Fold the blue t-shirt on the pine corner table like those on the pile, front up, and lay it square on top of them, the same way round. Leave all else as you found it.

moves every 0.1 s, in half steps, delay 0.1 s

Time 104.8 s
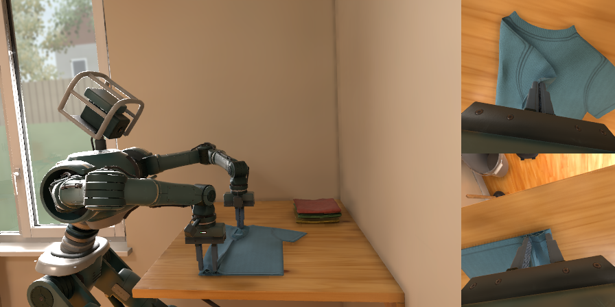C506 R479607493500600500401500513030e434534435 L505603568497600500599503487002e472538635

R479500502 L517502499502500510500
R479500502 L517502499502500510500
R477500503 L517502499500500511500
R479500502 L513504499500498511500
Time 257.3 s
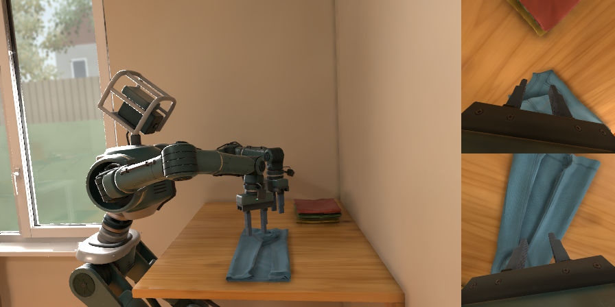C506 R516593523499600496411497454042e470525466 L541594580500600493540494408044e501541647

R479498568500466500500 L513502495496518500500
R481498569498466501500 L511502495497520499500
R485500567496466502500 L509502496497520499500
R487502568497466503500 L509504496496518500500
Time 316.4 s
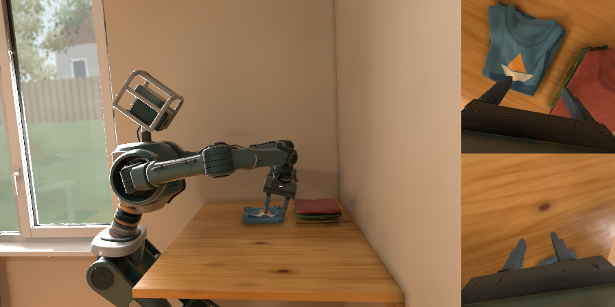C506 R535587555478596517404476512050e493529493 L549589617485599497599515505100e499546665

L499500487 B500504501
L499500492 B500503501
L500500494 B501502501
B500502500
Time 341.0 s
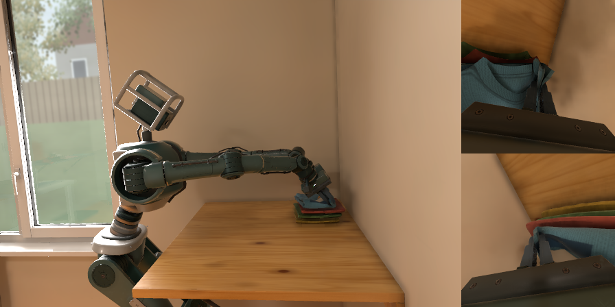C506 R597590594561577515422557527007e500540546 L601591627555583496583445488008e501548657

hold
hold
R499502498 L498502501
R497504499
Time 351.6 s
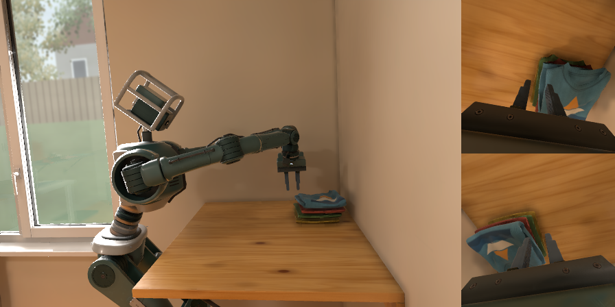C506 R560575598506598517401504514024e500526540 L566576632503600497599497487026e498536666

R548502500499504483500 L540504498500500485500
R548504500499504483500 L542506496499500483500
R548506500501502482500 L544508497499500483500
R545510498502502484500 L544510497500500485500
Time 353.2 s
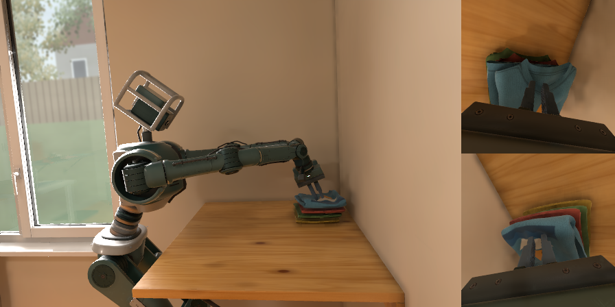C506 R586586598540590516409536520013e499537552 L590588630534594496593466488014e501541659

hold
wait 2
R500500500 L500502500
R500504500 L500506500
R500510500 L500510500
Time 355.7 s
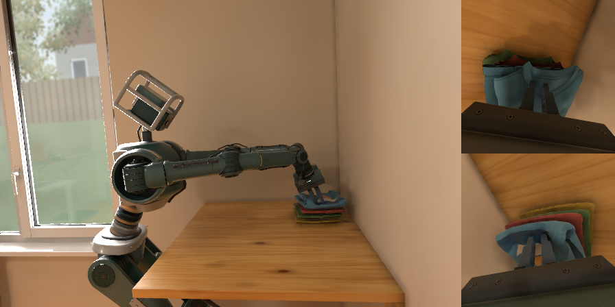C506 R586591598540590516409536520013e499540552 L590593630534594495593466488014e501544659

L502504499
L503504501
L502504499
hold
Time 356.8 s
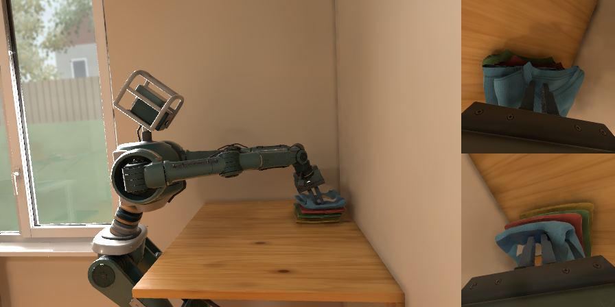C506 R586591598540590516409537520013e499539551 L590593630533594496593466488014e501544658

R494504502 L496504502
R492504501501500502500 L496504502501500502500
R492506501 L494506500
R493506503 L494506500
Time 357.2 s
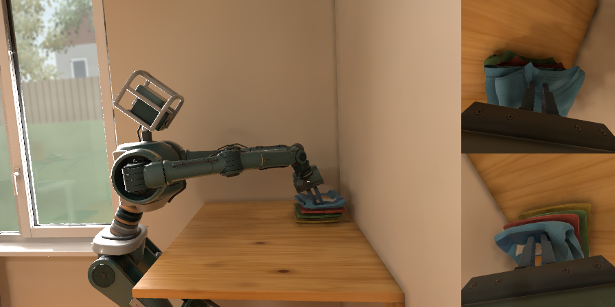C506 R585591598540590516409536520013e500539549 L589593630533594496593466488013e501544659

R493506503 L494506502501500502500
R493506503 L494506502
R493506503 L494506500
R493506503500500504500
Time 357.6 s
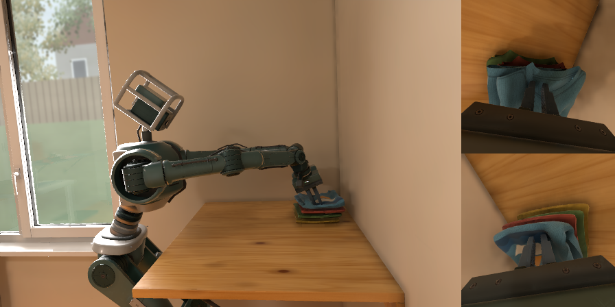C506 R584591598540590516409537520013e500538547 L588593630533594496594467488013e500544660

L496508502
R494506502 L496508502502500504500
hold
L496506502501500502500
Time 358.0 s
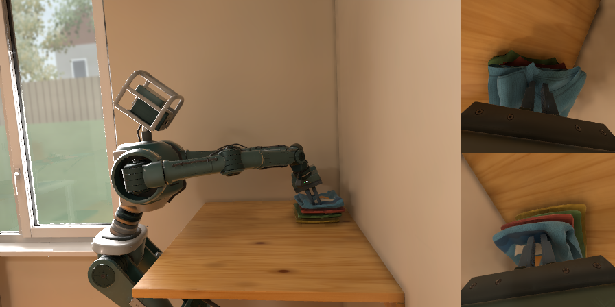C506 R583591598539591516409535520013e500538547 L587593630532595496594467488013e500545661

hold
hold
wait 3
R496506502
L496506502
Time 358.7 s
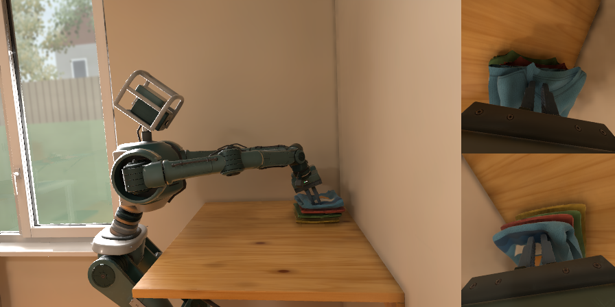C506 R583591598539591516409535520013e500537546 L587593630533594496594467488013e500545661

R494506502
R493506503 L494508502502500504500
R493506503501498502500
R494506502500498504500 L494506502
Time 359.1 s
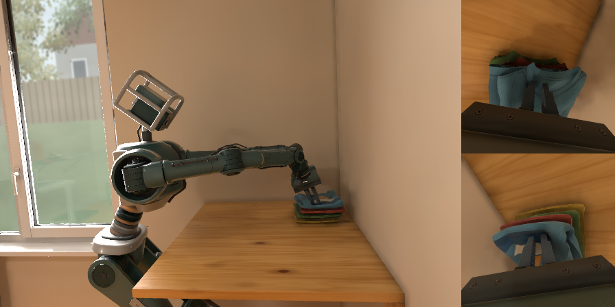C506 R582591598539591516409535520013e500537545 L587594630532595496594468488013e500545661

R494506502 L494506502499500503500
R493508503
L496508502
R494506502 L496508502502500504500
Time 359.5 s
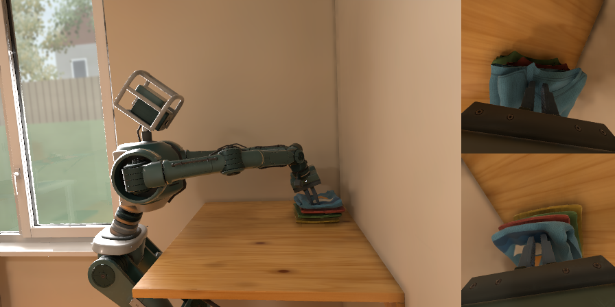C506 R581591598537591516408534520013e500537545 L586593630531595496594468488013e500545662

hold
hold
hold
R498500501 L498500501
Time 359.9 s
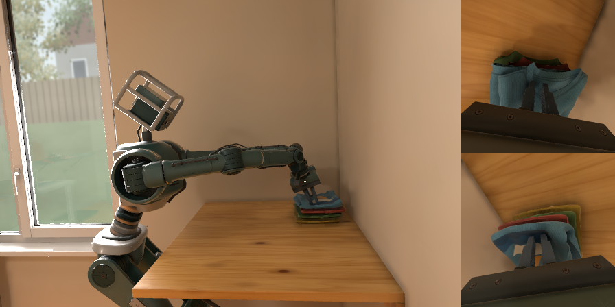C506 R581591599537591516408534520013e500536544 L586594630531595496594469488013e500545662

R500494500 L498494501
R501486502501500502500 L500486500
R501478502 L500480500
R500474500501500502500 L500474500
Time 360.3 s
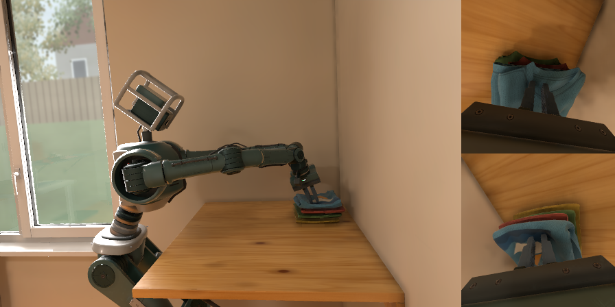C506 R581589599536592516408533520013e500536545 L586592630530595496595470488014e500544661

R502472499 L500472500
R500472500501498502500 L500470500
R498472501 L500470500501502502500
R496472500500500504500 L496472500500502504500
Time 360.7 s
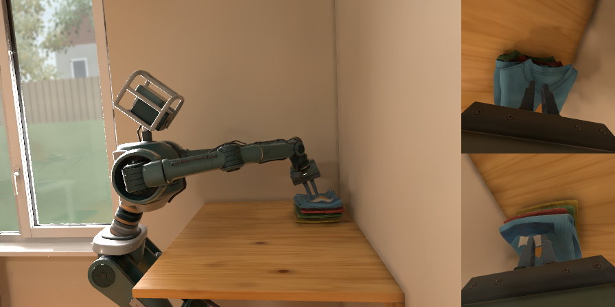C506 R581583599535592517407532519013e500533546 L586585630529596496595470487014e500540660

R490472498499500509500 L491472499500500506500
R486474497499498509500 L486474502500500506500
R483478496499498507500 L484476503500500506500
R482480494500498506500 L484478503500500506500
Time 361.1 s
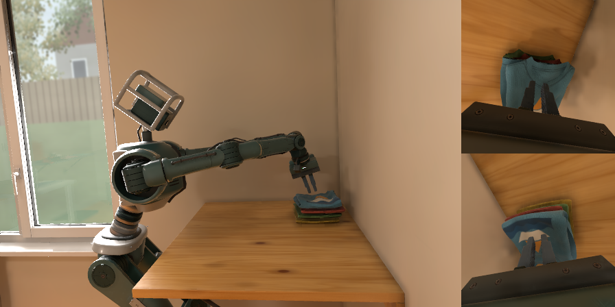C506 R579578598530594517406527518013e499531548 L584580630526597497596474487014e500538660

R482482494500498506500 L485480500
R485486495500500506500 L485486500502500504500
R487490499500500504500 L487490501
L494494502
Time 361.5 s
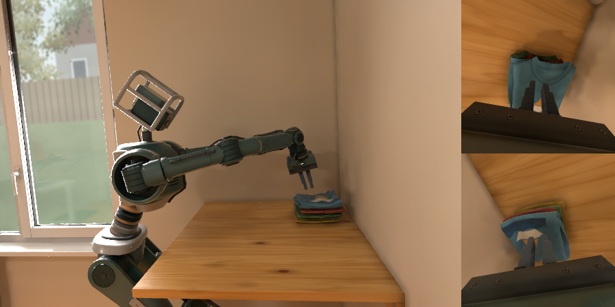C506 R575574597526595517404523518013e499528545 L580576631523597497597477487014e500536661

R498498496
hold
R500500500 L500500500
R498500501500500500540 L497500499501500502540
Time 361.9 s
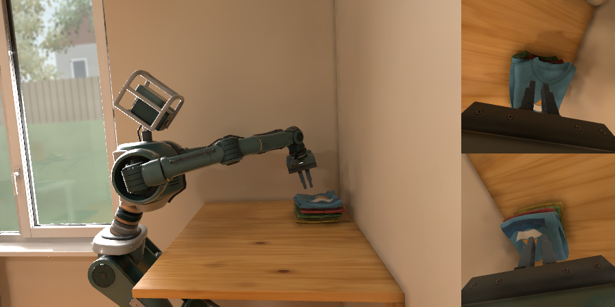C506 R575574597526595517404523517013e499528544 L580576631522597497597477487014e500536662

R491500499499498503540 L493498499500500504540
R482498494500498504540 L488498498500500504540
R475496493499498507540 L482496499500500504540
R469496489499500509540 L476496499500498506540
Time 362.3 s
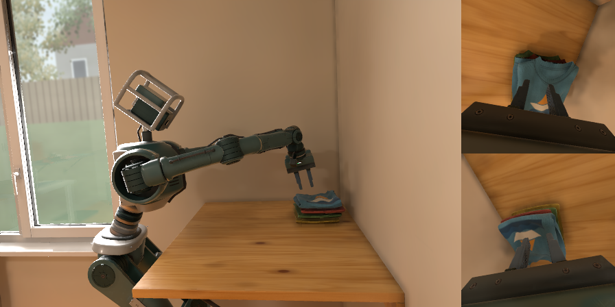C506 R572573596524596517404521516038e500527542 L578575630520598497597480487040e500535662

R461496490499500509540 L471496499499500509540
R457494486498498512540 L471494497500500511540
R452492483497496514540 L466494497500500511540e497490512
R449494482497498514540 L463494494500500511539
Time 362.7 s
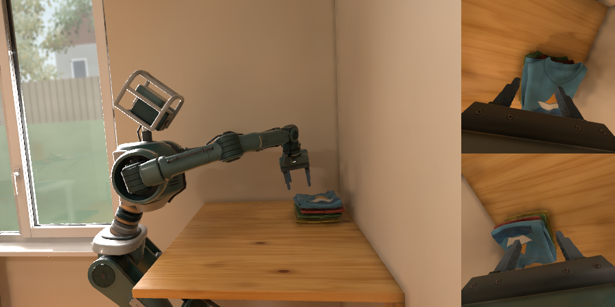C506 R564572594516597516402514515074e500524534 L572574630514599498598486487076e499535664

R447494477497498514500 L458494494501500513500
R444496476498498516500 L458494492502500514500
R443496472497498514500 L458494492500500515500
R444498469497498512500 L456496488500500515500
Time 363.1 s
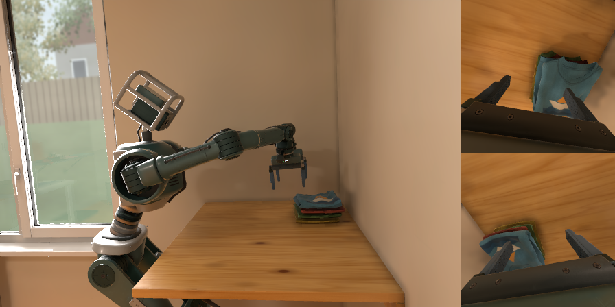C506 R551571588505599514401503513110e499520523 L562572629503600498599497487110e498534668

R444498465497498508500 L455498486501500513500
R445500462 L454500484500500511500
R446500460496500502500e482482442 L457500486499500509500
R447500462e480482448 L458500483
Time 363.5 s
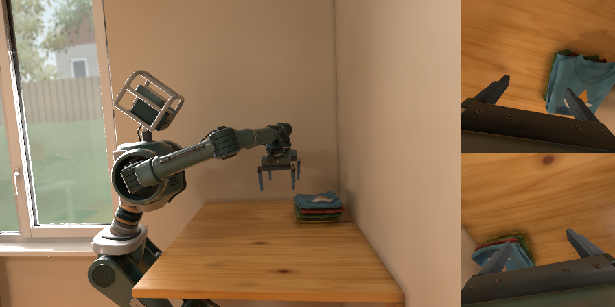C506 R540571581502599512401500513110e497518514 L554572626496600499599504487110e497535670

R448500459496500502500 L459500480499500503500e493494518
R450500458496500502500 L461500480499500503500e492484516
R452500459496500502500 L463500479500500504500e492488512
R454500458496500502500 L465502480e495498509
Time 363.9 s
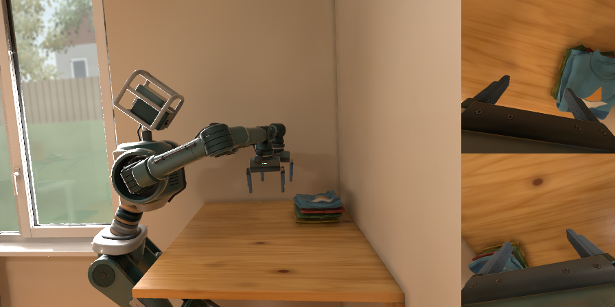C506 R529571572502600510401501513110e492515502 L545572622494600498599506487110e496534673

R459500459497500503500 L467502479499500503500e498500505
R462498462496500502500 L469500478499500503500
R466500465496500502500 L472502479
R470500465 L475502482499500503500
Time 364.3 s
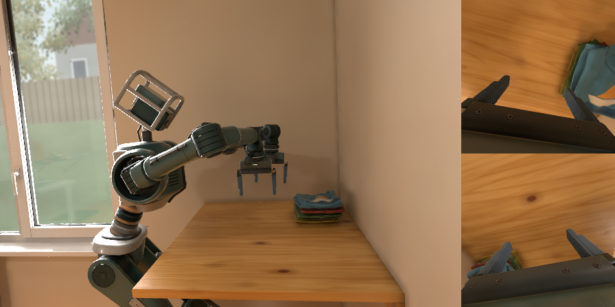C506 R521571564501600507401500513110e487514493 L538572618492600498599508487110e495533675

R473500468 L478504483
R478500473498500501500 L481502486499500503500
R482500477 L484502487
R486500482498500501500 L487502490
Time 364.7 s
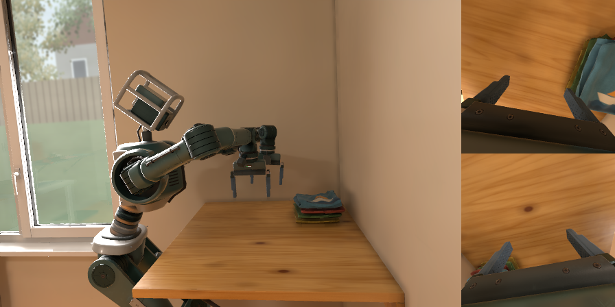C506 R515571557501600506401500513110e482515485 L533573614490600497599509487110e495534675

L493502494
R498500496
hold
hold
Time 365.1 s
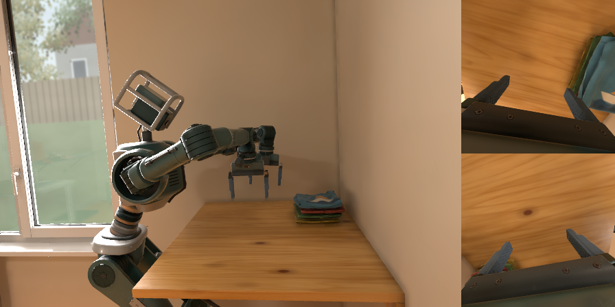C506 R514571555501600506401500513110e482515484 L532573613490599497599509487110e495534675

hold
hold
hold
hold
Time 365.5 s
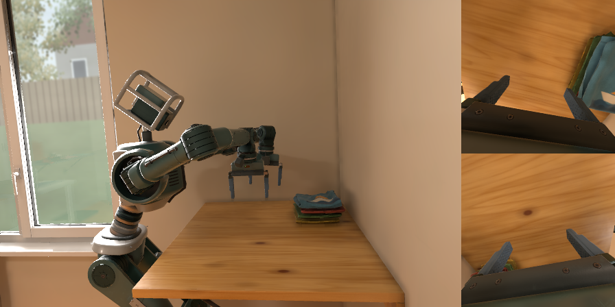C506 R514571555501600506401500513110e482515484 L532573613490599497599509487110e495534675

hold
hold
hold
hold
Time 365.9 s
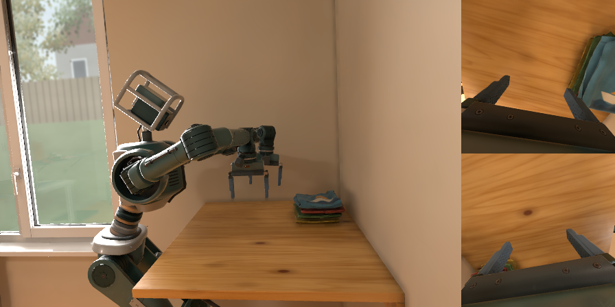C506 R514571555501600506401500513110e482515484 L532573613490599497599509487110e495534675

done
